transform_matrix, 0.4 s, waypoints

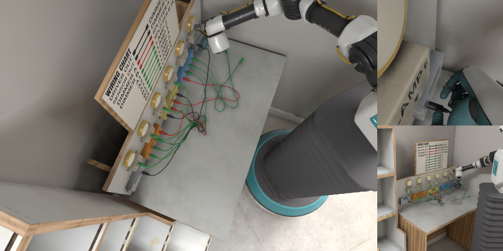R 251 -701 859, 42 -26 -87, -75 -63 -18, 10, tips 17 29 106, 18 65 108, 6 43 72, -10 40 62, -22 40 56. Base. Camera 581 -51 1985, -8 -28 -96, -89 46 -6
matrix: 0.505 -0.753 0.423 0.251 -0.729 -0.634 -0.258 -0.701 0.462 -0.178 -0.869 0.859; gripper: 0.010; thumb: 0.017 0.029 0.106; index: 0.018 0.065 0.108; middle: 0.006 0.043 0.072; ring: -0.010 0.040 0.062; little: -0.022 0.040 0.056
base: 0.000 0.000 0.000

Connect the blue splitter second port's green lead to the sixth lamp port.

matrix: 0.378 -0.883 0.277 0.198 -0.815 -0.459 -0.354 -0.657 0.440 -0.092 -0.893 0.872; thumb: 0.017 0.029 0.107; middle: 0.006 0.043 0.074; ring: -0.010 0.040 0.065; little: -0.022 0.040 0.058
